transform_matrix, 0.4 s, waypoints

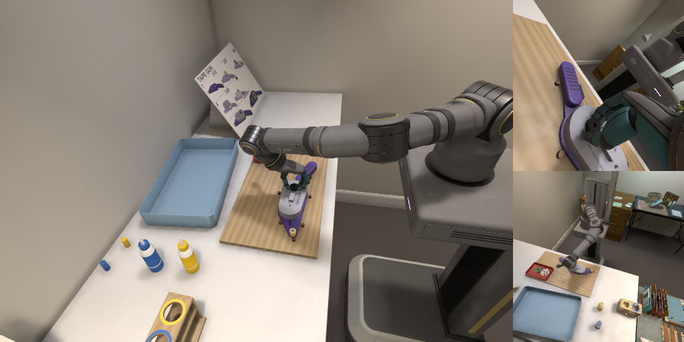R 473 32 56, 1 -1 -100, -97 -25 -1, 20, tips 11 23 104, 18 55 105, 3 55 105. Base. Camera 372 649 662, 25 -72 -65, -96 -25 -9
matrix: 0.252 -0.968 0.011 0.473 -0.968 -0.252 -0.006 0.032 0.009 -0.009 -1.000 0.056; gripper: 0.020; thumb: 0.011 0.023 0.104; index: 0.018 0.055 0.105; middle: 0.003 0.055 0.105
base: 0.000 0.000 0.000

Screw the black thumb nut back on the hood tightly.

matrix: -0.700 -0.714 0.005 0.472 -0.714 0.700 -0.002 0.030 -0.002 -0.005 -1.000 0.055; gripper: 0.005; thumb: 0.015 0.032 0.102; index: 0.017 0.050 0.104; middle: 0.003 0.052 0.104
